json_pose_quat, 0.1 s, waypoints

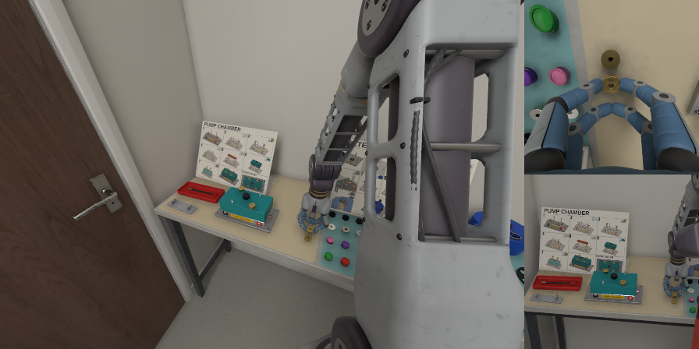R 668 -152 26, 0 0 -100, 64 77 0, 19, tips 19 -18 146, 18 17 147, -18 6 142, -18 -6 142. Base. Head -18 33. Camera 297 162 541, 80 -26 -54, -31 -95 0
{"arm": {"position": [0.668, -0.152, 0.026], "rotation": [0.001, 0.341, 0.940, 0.000], "gripper": 0.019, "thumb": [0.019, -0.018, 0.146], "index": [0.018, 0.017, 0.147], "middle": [-0.018, 0.006, 0.142], "ring": [-0.018, -0.006, 0.142]}, "base": [0.000, 0.000, 0.000], "head": [-0.319, 0.574]}

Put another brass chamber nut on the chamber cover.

{"arm": {"position": [0.668, -0.151, 0.059], "rotation": [0.002, 0.346, 0.938, 0.000], "gripper": 0.005, "thumb": [0.019, 0.000, 0.139], "index": [0.018, -0.009, 0.135], "middle": [-0.018, -0.006, 0.136], "ring": [-0.018, 0.006, 0.136]}, "head": [-0.316, 0.574]}
